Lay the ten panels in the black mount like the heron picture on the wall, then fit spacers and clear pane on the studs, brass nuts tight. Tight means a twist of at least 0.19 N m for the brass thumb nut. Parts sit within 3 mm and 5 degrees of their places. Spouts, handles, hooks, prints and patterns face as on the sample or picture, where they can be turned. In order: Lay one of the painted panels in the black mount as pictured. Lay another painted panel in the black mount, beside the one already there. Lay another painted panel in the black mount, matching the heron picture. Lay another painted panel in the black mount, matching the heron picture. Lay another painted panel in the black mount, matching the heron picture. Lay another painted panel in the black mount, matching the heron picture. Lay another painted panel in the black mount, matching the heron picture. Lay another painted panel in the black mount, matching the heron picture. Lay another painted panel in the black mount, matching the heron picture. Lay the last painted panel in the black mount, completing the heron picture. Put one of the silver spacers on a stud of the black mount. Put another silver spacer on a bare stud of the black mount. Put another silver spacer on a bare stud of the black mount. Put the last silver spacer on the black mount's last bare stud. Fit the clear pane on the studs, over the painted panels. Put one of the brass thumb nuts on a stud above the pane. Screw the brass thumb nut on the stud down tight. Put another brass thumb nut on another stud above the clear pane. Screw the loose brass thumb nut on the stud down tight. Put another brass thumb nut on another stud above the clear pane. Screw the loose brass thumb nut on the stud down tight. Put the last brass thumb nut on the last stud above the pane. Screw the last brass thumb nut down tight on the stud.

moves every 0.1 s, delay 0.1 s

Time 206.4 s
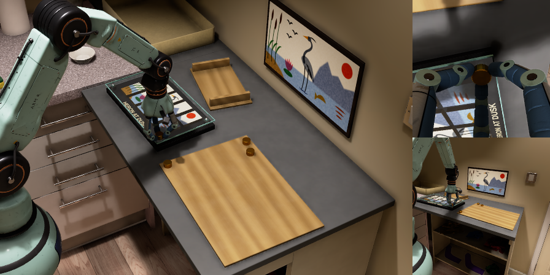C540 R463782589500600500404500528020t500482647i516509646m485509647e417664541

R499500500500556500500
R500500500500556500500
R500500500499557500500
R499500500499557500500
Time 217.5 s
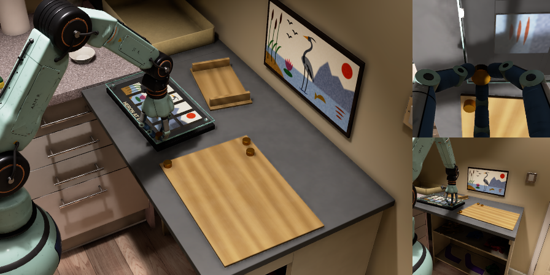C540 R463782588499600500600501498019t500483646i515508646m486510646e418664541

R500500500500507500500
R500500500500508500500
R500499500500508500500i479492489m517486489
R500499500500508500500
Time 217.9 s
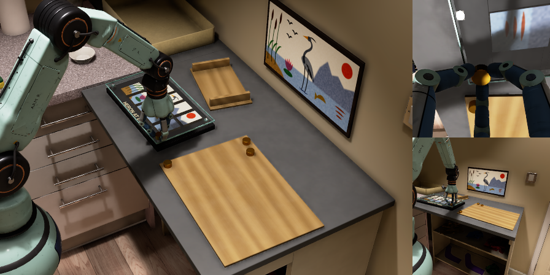C540 R463782588499600500599501487019t500483646i515508646m486510646e417664541

R500500500500507500500
R500500500500505500500
R500500500500504500500
R500500500500503500500i478493488m516485489
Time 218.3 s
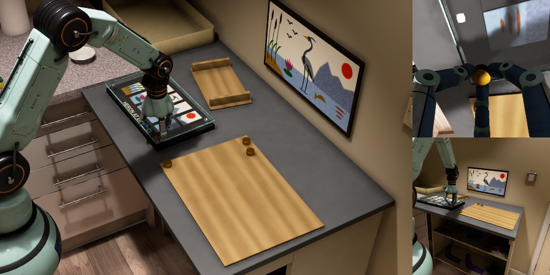C540 R463782588499600500598501479019t500483646i515508646m486510646e417664541

R500500500500503500500
R500500500500503500500
R500500500500503500500
R500500500500503500500
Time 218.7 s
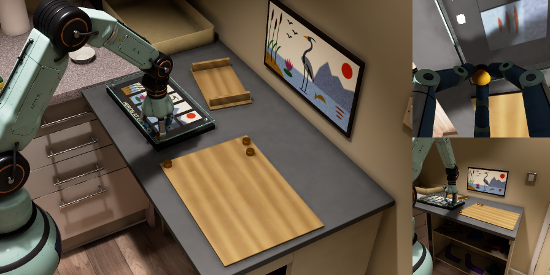C540 R463782588500600501597501476019t500483646i515508646m486510646e417664541

R500500500500503500500
R500500500500503500500
R500500500500503500500
R500500500500503500500
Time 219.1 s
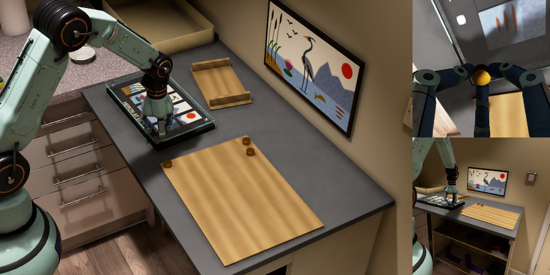C540 R463782588500600501596500472019t500483646i515508646m486510646e417664541

R500500500500503500500
R500500500500503500500
R500500500500503500500i477494488m515484489
R500500500500503500500
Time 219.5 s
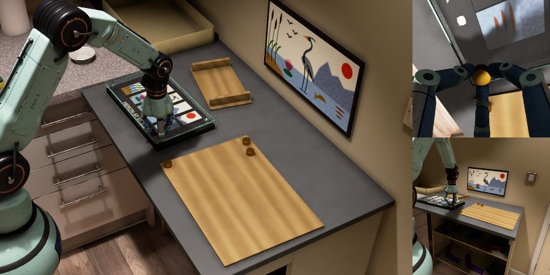C540 R463782588500600501595500469019t500483646i515508646m486510646e417664541

R500500500500503500500
R500500500500503500500
R500500500500503500500
R500500500500503500500
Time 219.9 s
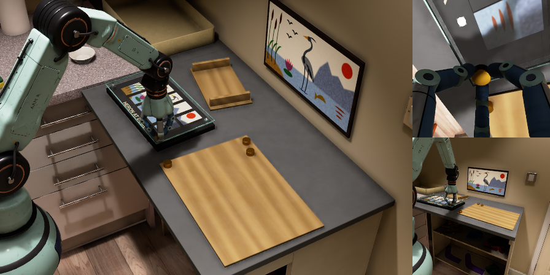C540 R463782588500600501594500466019t500483646i515509646m486510646e417664541

R500500500500499500500
hold
hold
hold
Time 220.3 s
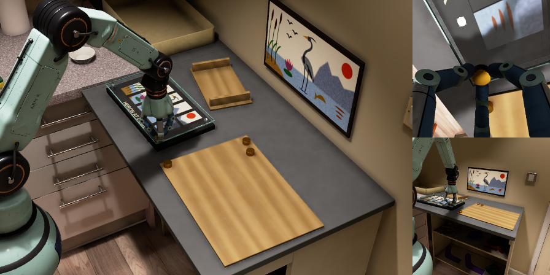C540 R463782588500600501594500466019t500483645i515509646m486510646e417664541

hold
R500500500500503500500
R500500500500505500500
R500500500500506500500
R500500500500506500500i478495488m516483488
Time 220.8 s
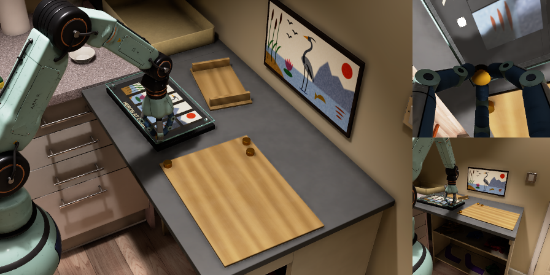C540 R463782588500600501593500463019t500483645i515509646m486510646e417664541

R500500500500506500500
R500500500500505500500m515483489
R500500500500503500500
hold
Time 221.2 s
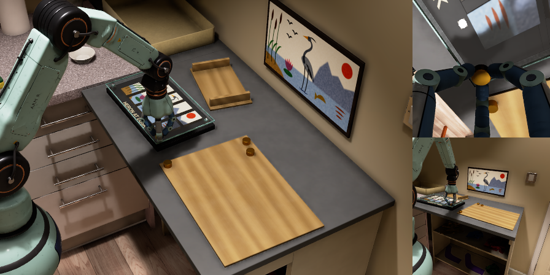C540 R463782588500600501590500456019t500482646i515509646m486510646e417663541

hold
R500500500500503500500t500516492i482490489
R500500501500506500500
R500500501500506500500i483489490
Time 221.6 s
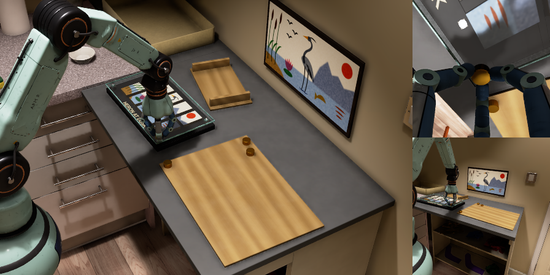C540 R463782588500600501589500455019t500482646i512513645m486510646e417663541

R500500500500506500500
hold
hold
R499500501t500513494i487492493m511486492
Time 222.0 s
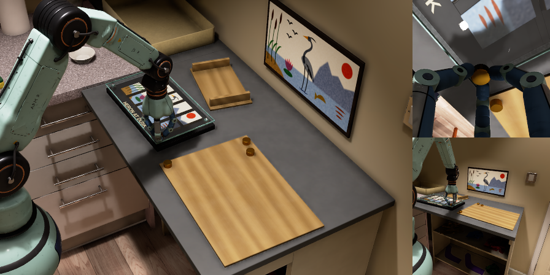C540 R463782588500600501586500448019t500482646i513511645m487511646e417664541

Rt500504498i495497498m504495498
Rt500499500i501500500m499500500
Rt500497500i503502500m497501500
Rt500495500i504502500m496501500
R500500500t500493500i507502500m493501500
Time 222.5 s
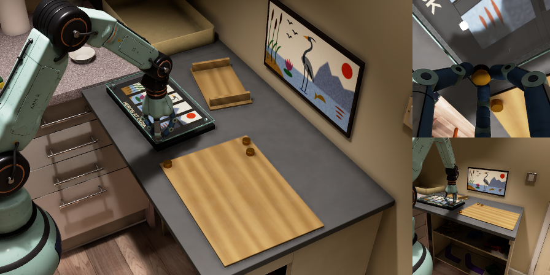C540 R463782588500600501585500448024t500480646i515513646m485513646e417663541

Rt500496500m492501500
Rt500498501i505500501m495500501
hold
hold
hold
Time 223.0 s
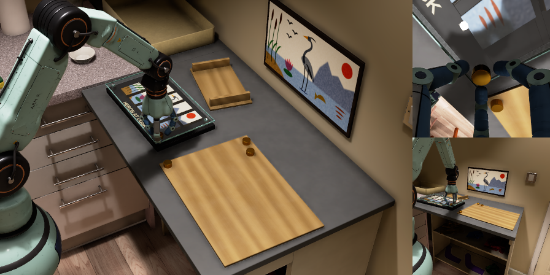C540 R463782588500600501585500448036t500474647i522514647m477513647e417663541

hold
Rt500506500i496497500m505497500
R500500499
Rt500506500i496497500m505497500
Rt500506500i496497500m505497500
R500500500500501500500t500501500i496497500m505497500
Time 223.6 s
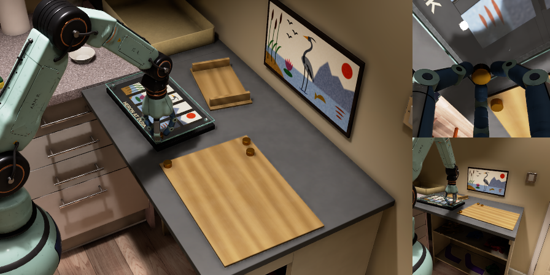C540 R463782588500600501585500448024t500481647i518510647m483510647e417663541

R500500500500503500500i495497500m505497500
R500500500500505500500t500505498i496498498m505497498
R500500500500506500500t500513495i488494493m512493493
R500501501500507500500t500519491i481490488m519489487
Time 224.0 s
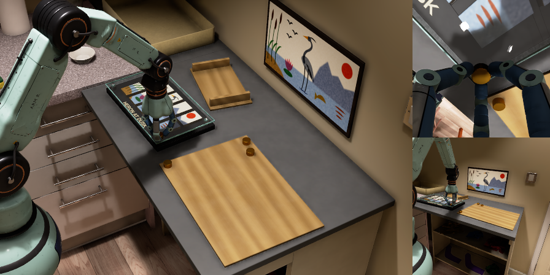C540 R463782588500600501582500443021t500481647i516509647m485509648e417663541

R500500500500508500500t500519490i479488487m520488486
R500499500500507500500t500518491m520487487
R500500500500507500500
R500499500500507500500
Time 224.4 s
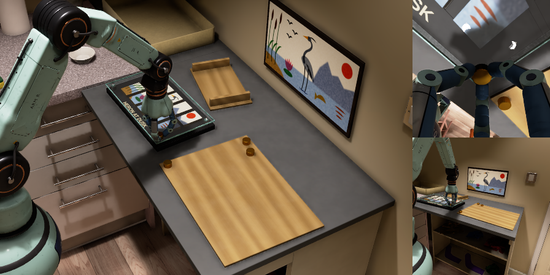C540 R463782588500600501575501434018t500483647i516508646m487510646e417663541

R501499500500507500500i479490488m518486488
R501500500500508500500
R500499500500508500500
R501499500500507500500i478492488m517484488
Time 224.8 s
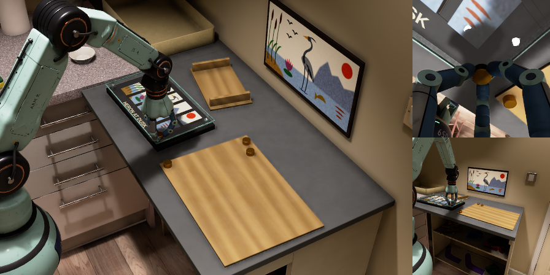C540 R463782588500600501568501427018t500483647i517507646m487510646e417663541

R501500500500507499500
R501499500500506499500
R501499500500504500500i477494488m516482488
hold
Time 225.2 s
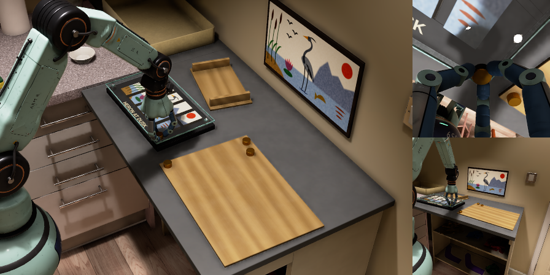C540 R463782588500600501561501421018t500483647i517506646m488511646e417663541

R501499500500503500500
Ri476495487m515481487
R501500500500503500500
R500500500500500500500
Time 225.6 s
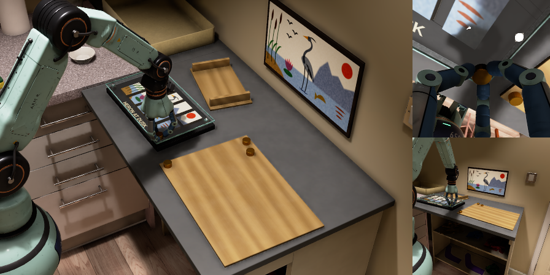C540 R463782588500600501559501419018t500483647i517506646m487511646e417663541

Ri476496487m515480487
hold
hold
hold
R500500500500503500500i476496488m515479487
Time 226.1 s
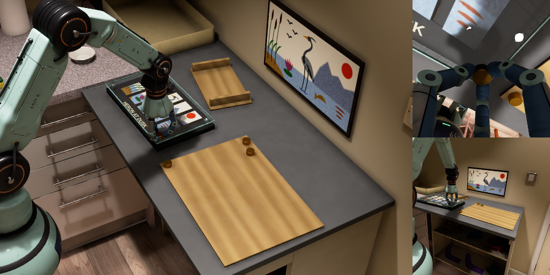C540 R463782588500600501560501420018t500483647i516507646m487510646e417663541

R500500500500506500500
R500500500500507500500
R500500500500507500500
R500500500500505500500
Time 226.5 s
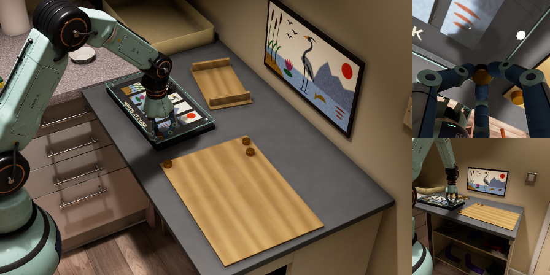C540 R463782588500600501553501415018t500483647i516508646m486509646e417663541

R500500500500504500500
R500500500500503500500
R500500500500503500500
R500500500500503500500
